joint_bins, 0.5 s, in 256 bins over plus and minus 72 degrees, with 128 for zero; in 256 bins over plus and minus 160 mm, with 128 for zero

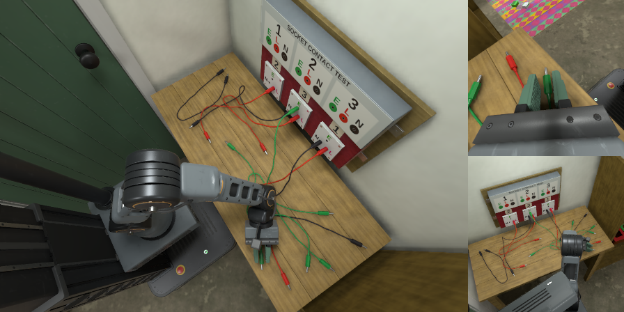R joints 28 26 122 -69 68 -35, 302 -314 782, -49 -72 -50, -83 56 0, 22. Torso joints 315. Base. Camera 294 -270 1541, 15 33 -93, 82 -56 -7

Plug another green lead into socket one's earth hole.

128 128 128 128 128 128 1 128 128 128 128
